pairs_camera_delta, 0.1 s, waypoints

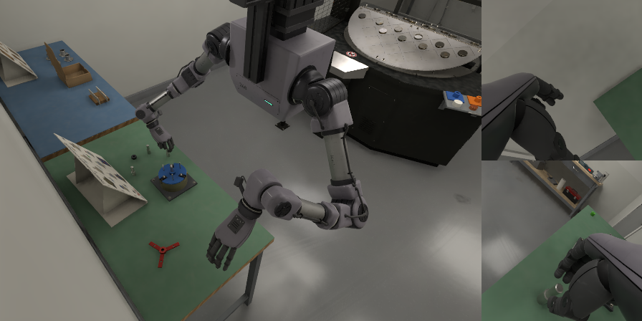R -393 -69 1594, -2 70 71, 79 45 -42, 27, tips 15 25 124, 22 67 126, 5 68 125, -11 40 66, -27 37 59. L -38 239 852, -5 69 72, 74 -46 49, 96, tips 15 12 123, 26 -105 124, 5 -106 125, -16 -106 122, -40 -102 103. Base. Camera 1193, 5 -69 -72

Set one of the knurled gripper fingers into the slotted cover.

R: position x=-1 y=+6 z=+7 rotation rx=+0.2 ry=-0.1 rz=+0.1 grip=-11 thumb thumb_x=+1 thumb_y=+11 thumb_z=-2 index index_x=+0 index_y=-6 index_z=-1 middle middle_x=+0 middle_y=-4 middle_z=-1 ring ring_x=+0 ring_y=+0 ring_z=-2 little little_x=+0 little_y=+0 little_z=-2 | L: position x=-1 y=+0 z=+0 rotation rx=+0.1 ry=+0.0 rz=+0.0 | base forward=+0 left=+0 turn_left=+0.0
